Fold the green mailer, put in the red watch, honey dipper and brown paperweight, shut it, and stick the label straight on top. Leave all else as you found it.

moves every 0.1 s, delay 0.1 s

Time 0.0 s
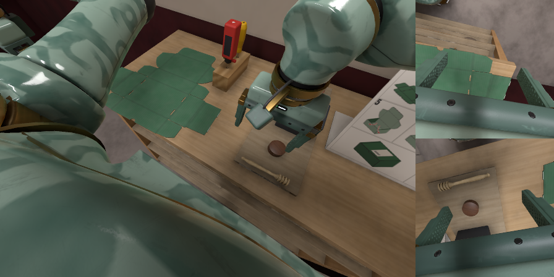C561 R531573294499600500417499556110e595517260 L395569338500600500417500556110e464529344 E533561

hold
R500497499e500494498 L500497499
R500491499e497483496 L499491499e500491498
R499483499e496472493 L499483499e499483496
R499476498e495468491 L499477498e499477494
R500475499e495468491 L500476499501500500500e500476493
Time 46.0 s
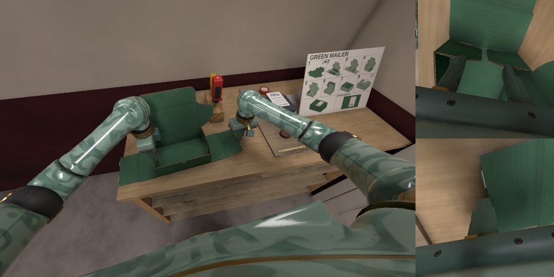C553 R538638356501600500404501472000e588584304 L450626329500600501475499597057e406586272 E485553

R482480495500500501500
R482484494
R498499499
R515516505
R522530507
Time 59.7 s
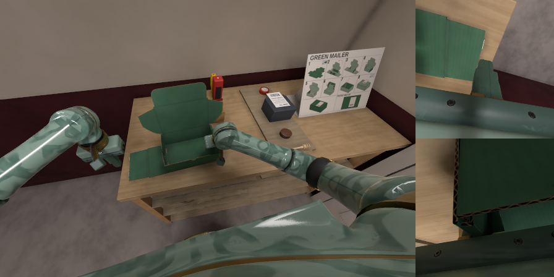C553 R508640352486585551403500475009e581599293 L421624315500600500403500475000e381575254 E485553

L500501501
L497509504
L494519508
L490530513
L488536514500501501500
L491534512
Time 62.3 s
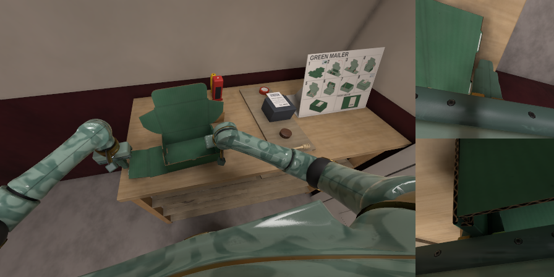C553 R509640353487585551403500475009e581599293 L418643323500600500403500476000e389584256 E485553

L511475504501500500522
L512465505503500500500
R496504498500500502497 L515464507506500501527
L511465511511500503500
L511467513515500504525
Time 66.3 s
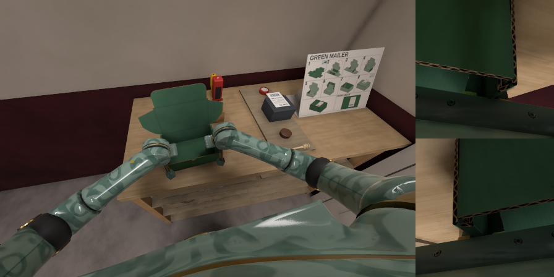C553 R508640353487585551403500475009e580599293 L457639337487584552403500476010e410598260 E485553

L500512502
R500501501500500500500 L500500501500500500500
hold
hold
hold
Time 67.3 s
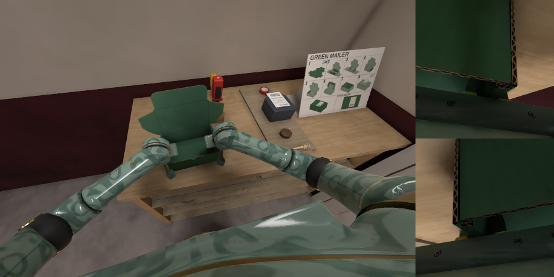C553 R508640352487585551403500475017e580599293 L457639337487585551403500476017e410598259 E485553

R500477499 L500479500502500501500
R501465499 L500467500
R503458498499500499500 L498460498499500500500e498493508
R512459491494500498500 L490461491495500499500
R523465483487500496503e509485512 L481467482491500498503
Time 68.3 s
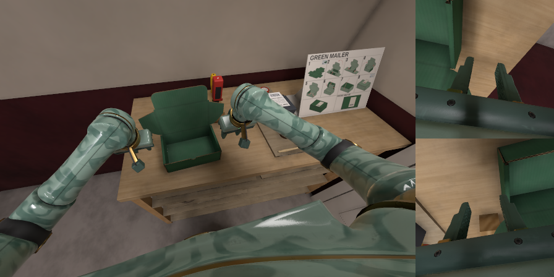C553 R525612340493597525404501472046e591586301 L442614324492594533403500476035e399592258 E485553

R539499492496473491513e527492487 L479491480490499497500
R539502496498469492500e524499481 L490495489494499498500
R539503498499468492500e523500479
R539503499499468492500e522498479
R538503498499468492500e521497479
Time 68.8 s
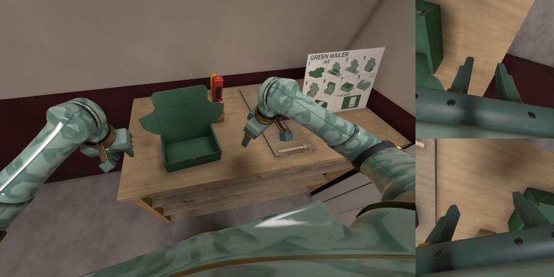C553 R545611336499599515428510431084e605581294 L432610316495598518403500476035e388582257 E485553

R538502497499468492500e519497478
R538502497498468492500e518498478
R538502498498468492500e516499478
R536502498498470493500e513499478
R529502498498476494500e509500482
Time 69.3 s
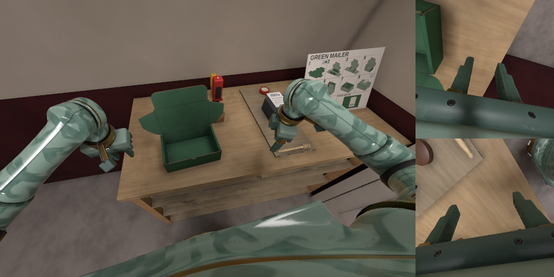C553 R565612334504599513479514403084e615580282 L432610316495598518403500476035e388582257 E485553

R520501499499483496500
R510501500500491497500
hold
hold
R500499499500500500500
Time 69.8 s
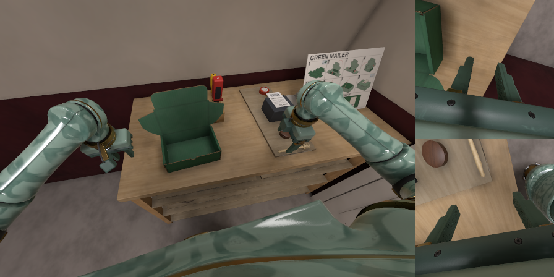C553 R574613334507599513506513401084e617581276 L432610316495598518403500476035e388583257 E485553

hold
hold
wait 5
B499499502
B497496508
B494492517
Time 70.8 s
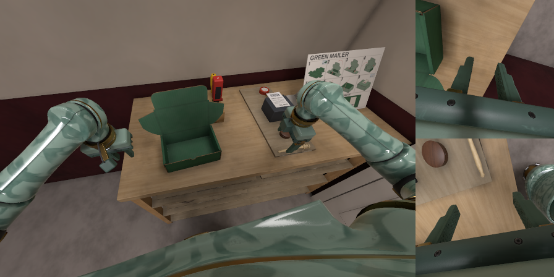C553 R574613334507599513506513401084e617580276 L432610316495598518403500476035e388583257 E485553

B490487527
B487483536
B484478544
B481474552
B479471559
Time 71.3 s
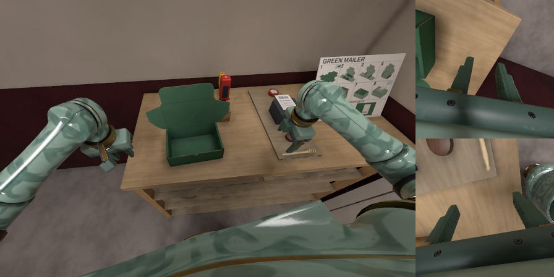C553 R574613334507599513506513401084e618580276 L433610316495598518403500476035e388583257 E485553

B477468566
B475465571
L500500500 B473462576
B473460579
B472459582
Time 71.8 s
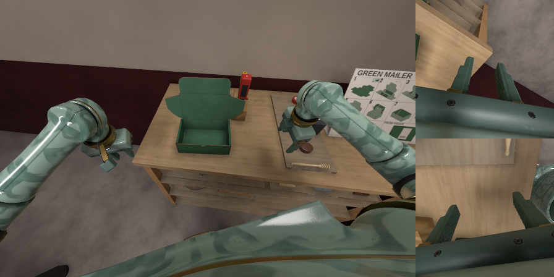C553 R574613334507599513506512401084e618580276 L433610316496598518403500476035e388583257 E485553

B471459583
B471459584
R500499499 B472458583
B472459581
B473461578
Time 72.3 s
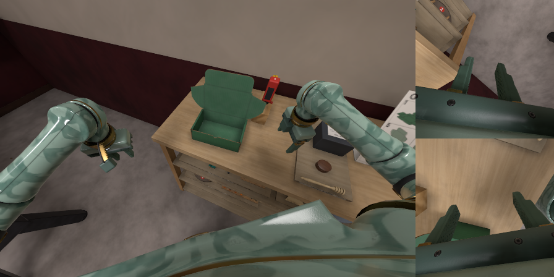C553 R574613334507599513506513401084e618580277 L432610316496598518403500476035e388583257 E485553

B474463574
B476466569
B478469563
B480472556
B482476549
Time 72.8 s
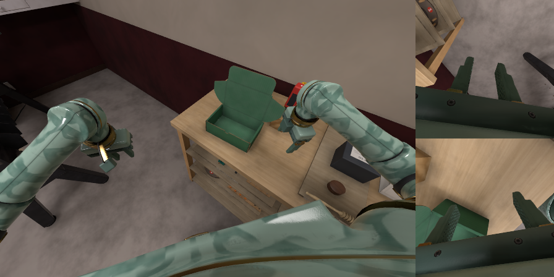C553 R574613334507599513506513401084e617580277 L432610316495598518403500476035e388583257 E485553

B485480541
B488484533
B491489524
B495494514
hold
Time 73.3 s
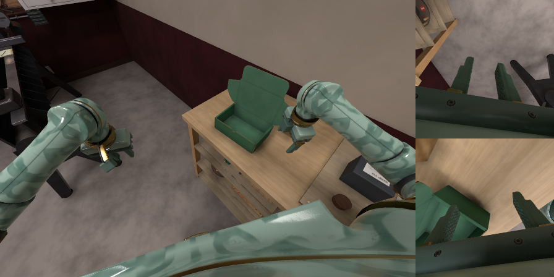C553 R574613334507599513506513401084e617580276 L432610316495598518403500476035e388583257 E485553

hold
hold
hold
hold
hold
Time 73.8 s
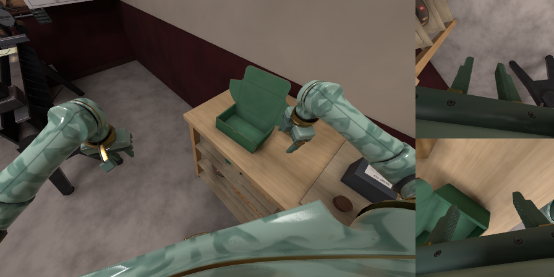C553 R574613334507599513506513401084e617580276 L432610316495598518403500476035e388583257 E485553

hold
R506500500501506500500
R514500500503513501500
R524500499505522502500e509499481
R531500499507529502500e509501475
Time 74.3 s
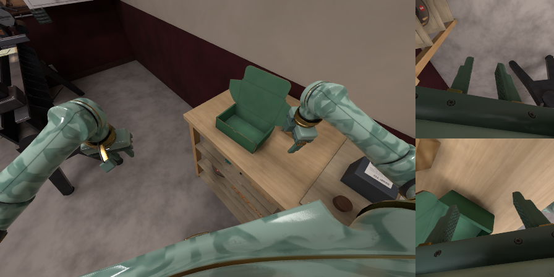C553 R578613334508599515494515401084e619580274 L432610316495598518403500476035e388583257 E485553

R535500499508532502500e507502474
R535500500508533503500e505503475
R535500499507533503500e502505478
R535500499507533502500e501506480
R535501499507533502500e499506482
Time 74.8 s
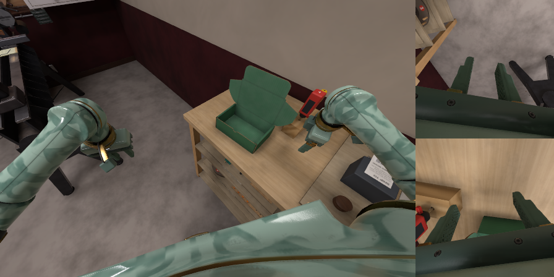C553 R595613333513597522441525424084e622581262 L432610316495598518403500476035e388583257 E485553

R536501499507533502500e498506484
R536500499507533502500e497506486
R536500499508533501500e497507489
R535500499508533501500e497506491
R535501498507533502500e497506493
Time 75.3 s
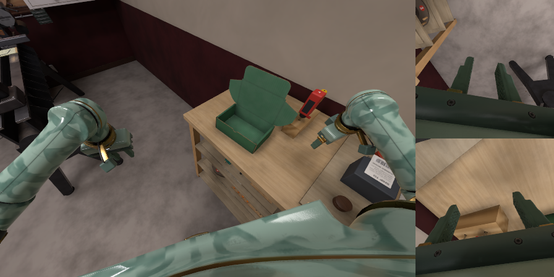C553 R614614332523594524408529474084e620584254 L432610316495598518403500476035e388583257 E485553

R535500498507532502500e496504496
R536500498507532502500e497504498
R536500498508533502500e497504500
R535500498508533502500e497504502
R534500498508533502500
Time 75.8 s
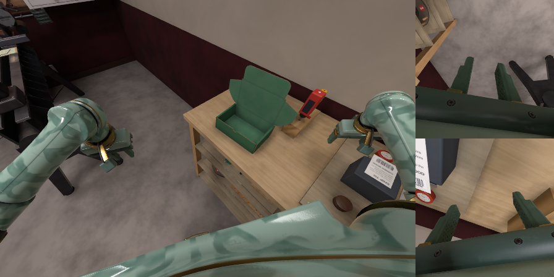C553 R632614331532593520409524534084e619587252 L432610316495598518403500476035e388583257 E485553

R535500497507533502500
R535500497507533502500
R535500498507532502500
R534500498508532502500
R534500497508532502500
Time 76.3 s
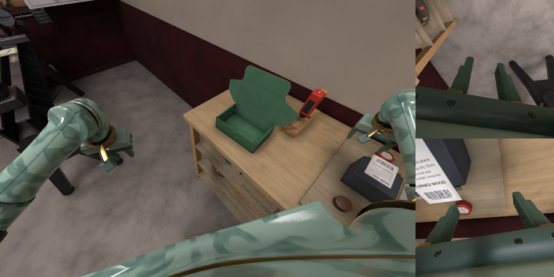C553 R650615329537592511444513582084e618587255 L432610316495598518403500476035e388583257 E485553

R535500497508532502500
R537501497507530501500
R543506498505522501500
R548511498503514501500
R544511498502506500500
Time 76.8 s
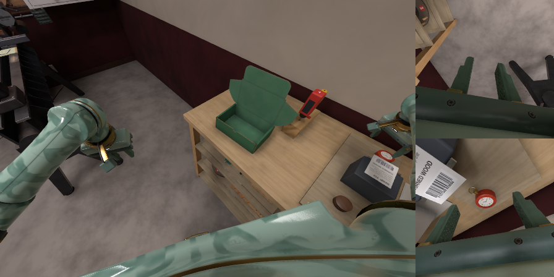C553 R671617328537593503489501599084e619585262 L432610316495598518403500476035e388583257 E485553

R534508498
R519504499
hold
R501499501500499499500
R500499500
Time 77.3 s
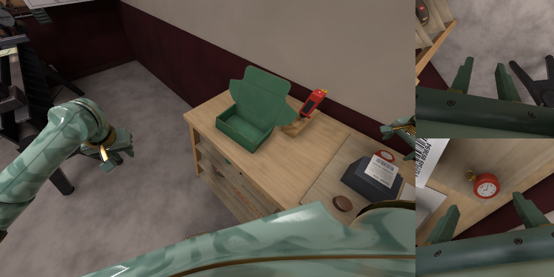C553 R682620327537593503493500600084e622579266 L432610316495598518403500476035e388583257 E485553

R500500500
R502507500
R506515501500499500500
R510527502500498500500
R513535503500497500500
